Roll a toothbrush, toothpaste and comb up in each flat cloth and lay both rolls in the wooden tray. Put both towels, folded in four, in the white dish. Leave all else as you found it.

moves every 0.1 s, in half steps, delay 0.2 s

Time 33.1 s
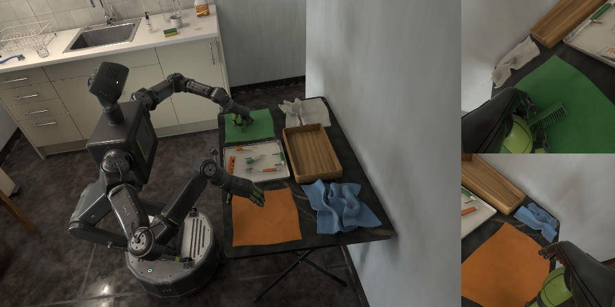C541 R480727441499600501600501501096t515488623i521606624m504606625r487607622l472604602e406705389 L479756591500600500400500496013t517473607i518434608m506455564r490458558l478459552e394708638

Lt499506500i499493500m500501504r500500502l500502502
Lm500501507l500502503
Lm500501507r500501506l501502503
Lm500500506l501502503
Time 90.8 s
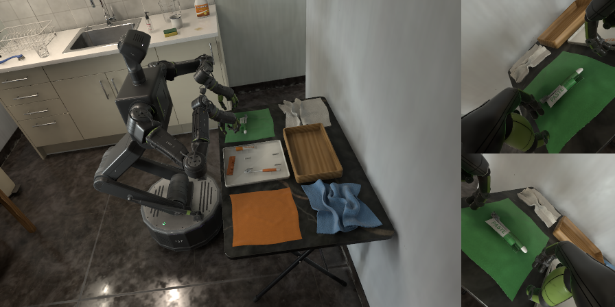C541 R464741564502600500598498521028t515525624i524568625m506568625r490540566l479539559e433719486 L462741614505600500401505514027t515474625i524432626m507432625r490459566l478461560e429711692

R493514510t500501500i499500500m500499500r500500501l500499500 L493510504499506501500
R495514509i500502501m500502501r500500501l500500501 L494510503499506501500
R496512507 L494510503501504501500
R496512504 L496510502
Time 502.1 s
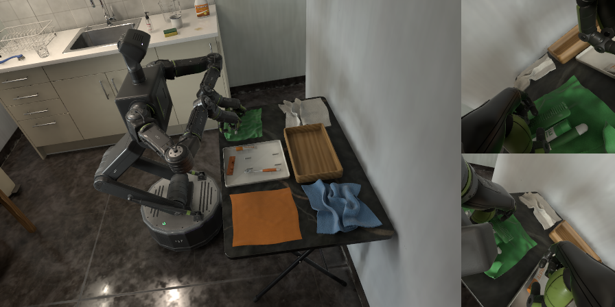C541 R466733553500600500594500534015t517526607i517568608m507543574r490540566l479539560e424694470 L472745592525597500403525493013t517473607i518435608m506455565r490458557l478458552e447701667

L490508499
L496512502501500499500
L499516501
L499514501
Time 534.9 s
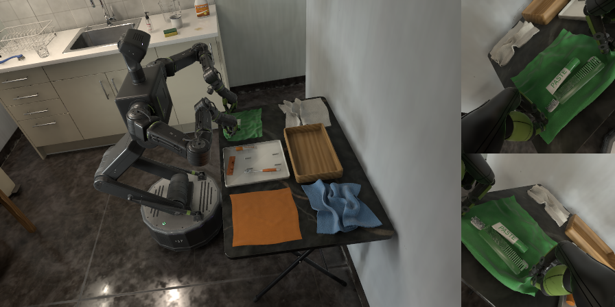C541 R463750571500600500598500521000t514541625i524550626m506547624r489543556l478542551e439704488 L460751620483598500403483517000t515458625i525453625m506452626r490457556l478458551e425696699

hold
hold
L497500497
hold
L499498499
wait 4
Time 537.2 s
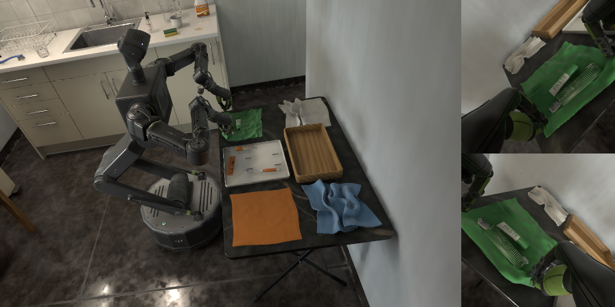C541 R458746570500600500598500521000t514541625i524550626m506547624r489543556l478542551e439703487 L456746620500600500402500517000t515458625i525453625m506452626r490457556l478458551e424696701

Lr500502505l501501504
Lr500502507l501502506
Lt500497499m500500499r500502507l501502506
Lm500501499
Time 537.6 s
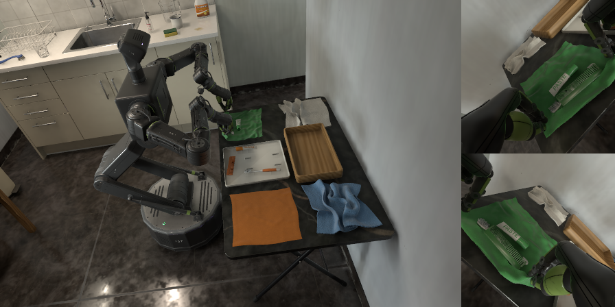C541 R458746570500600500598500521000t514541625i524550626m506547624r489543556l478542551e439703487 L456746620500600500402500517000t515458625i524450626m506449626r490459560l479460554e424696701

Li500501499
Lt500497499m500502499r500500501l500500501
hold
hold
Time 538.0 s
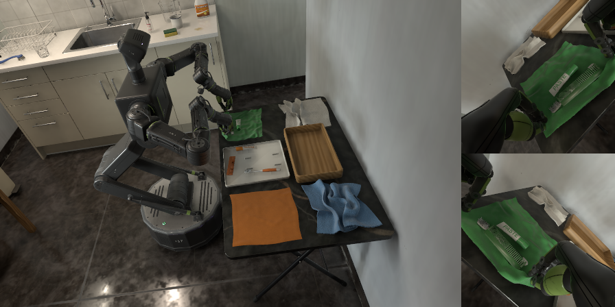C541 R458746570500600500598500521000t514541625i524550626m506547624r489543556l478542551e439703487 L456746620500600500402500517000t515458625i524451625m506449625r490460564l479461558e424696701

Lm500501500
Li500499500
hold
Lt501497498
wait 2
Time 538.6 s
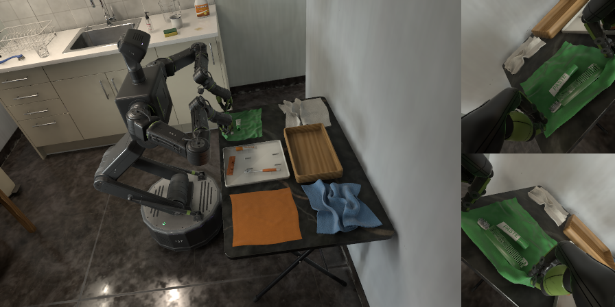C541 R458746570500600500598500521000t514541625i524550626m506547624r489543556l478542551e439703487 L456746620500600500402500517000t514459625i523452625m506449626r490460565l479461559e424696701

Lt501495499m500501499
Lt501494499m500502499r500500499l500500499
Lr500500498l500500498
Lt501496498i501498500m500501499
Lr500500499
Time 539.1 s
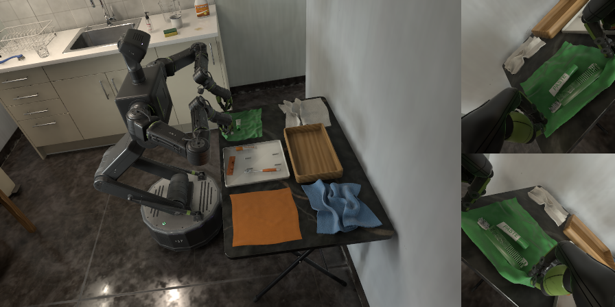C541 R458746570500600500598500521000t514541625i524550626m506547624r489543556l478542551e439703487 L456746620500600500402500517000t514459625i523452625m506450625r490460564l478461558e424696701

Lt500497499m500501500r500500501l501500501
Lt500495499m500501500l501500501
Lr500499499l500500499
Lt500496499l500500499
Lr500500499
Lt500497499r500500501l500500501
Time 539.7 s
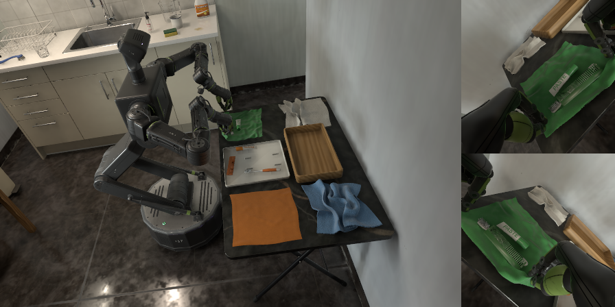C541 R458746570500600500598500521000t514541625i524550626m506547624r489543556l478542551e439703487 L456746620500600500402500517000t514459625i524451625m507450625r490459563l478461557e424696701

Li501497501
Lr500500502
Li501498500
Li500499500
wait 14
L496498499
L496498499500498500500t500499499i502493502m500498500
L494498497t500507500i502489502m500491500l501500501
L494498497500498500500t500514500i501485501m500485501r500500501l500500502
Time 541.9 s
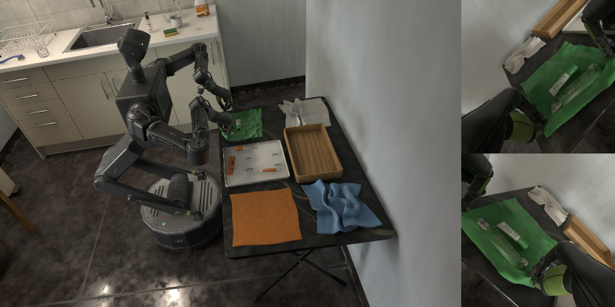C541 R458746570500600500598500521000t514541625i524550626m506547624r489543556l478542551e439703487 L456746620500600500401500517000t514460625i523452625m507450625r490459565l478461558e424696701

L496500499500496500500t500515500i500483500m500485500
Lr500500501l500500501
L497500497t500504500i500493499
L497500497501498499500
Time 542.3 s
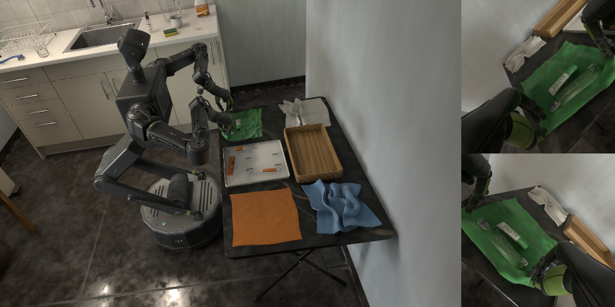C541 R458746570500600500598500521000t514541625i524550626m506547624r489543556l478542551e439703487 L456746619500600500401500515021t514472624i524437626m507435626r490459565l478461559e424696700

L497504500
L497508500t501499500i499500500
L497514500
L499518499
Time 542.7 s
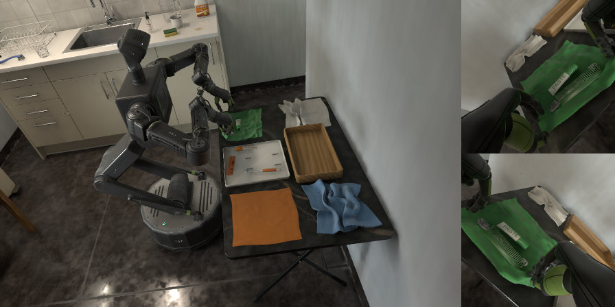C541 R458746570500600500598500521000t514541625i524550626m506547624r489543556l478542551e439703487 L455747619500600501401500514027t514475625i524433626m507433625r490459566l479461559e425697700

L499522499e500506500
L497522500
L497514500
hold
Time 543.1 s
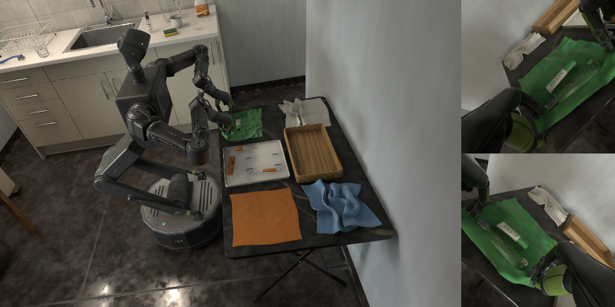C541 R458746570500600500598500521000t514541625i524550626m506547624r489543556l478542551e439703487 L455752619500600501401500514026t515474624i523432626m507433625r490459566l479461559e425699699

hold
hold
L497494500i501500500
L492490500
L490494499
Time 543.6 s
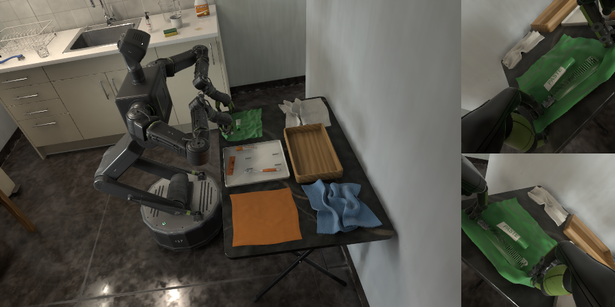C541 R458746570500600500598500521000t514541625i524550626m506547624r489543556l478542551e439703487 L455753619500600501401500514026t515474624i523433626m507433625r490459566l479461559e425699699

L492504500
hold
Li499500500
Lt500495500i499506500m500505500
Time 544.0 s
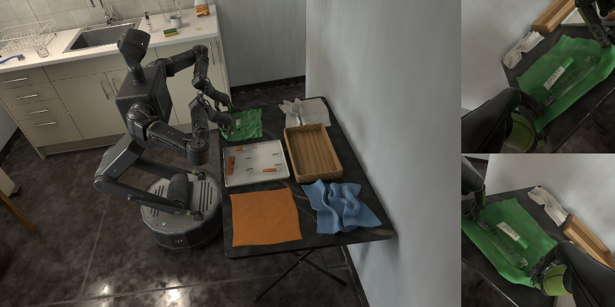C541 R458746570500600500598500521000t514541625i524550626m506547624r489543556l478542551e439703487 L454753619500600501401500514026t515474624i524433626m507433625r490459566l479461559e424700700

hold
Lt500495500i500506500m500505500
Lt500496500i500507500m500505500
Lt500496500i500506500m500505500
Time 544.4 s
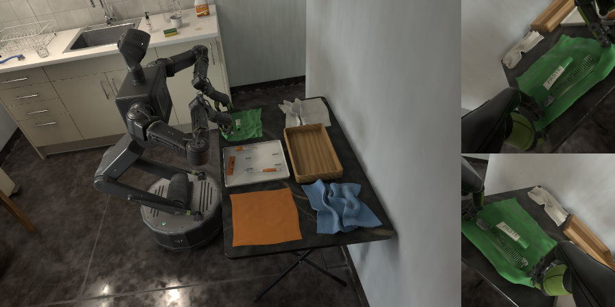C541 R458746570500600500598500521000t514541625i524550626m506547624r489543556l478542551e439703487 L454753619500600501401500514017t515469624i523438626m507437625r490459566l479461559e424700700

Lt500496500i500507499m500505500
Lt500495500i500507499m500505500
Lt500495500i500507500m500505500
Lt499494500m500505500
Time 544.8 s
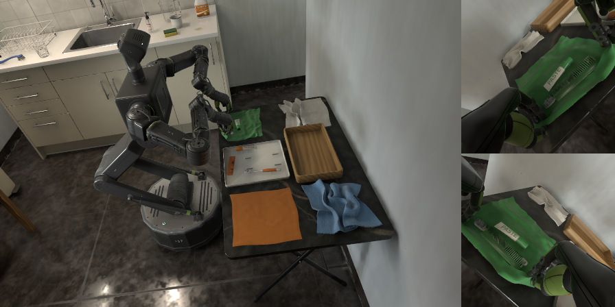C541 R458746570500600500598500521000t514541625i524550626m506547624r489543556l478542551e439703487 L454753619500600501401500514006t516465625i524445626m507443625r490459566l479461559e424700700

L499500499t499493500i500507499m500505500
Lt499492499m500506500
Lt500492499m500506500
Lt500494498i499502499m499501499
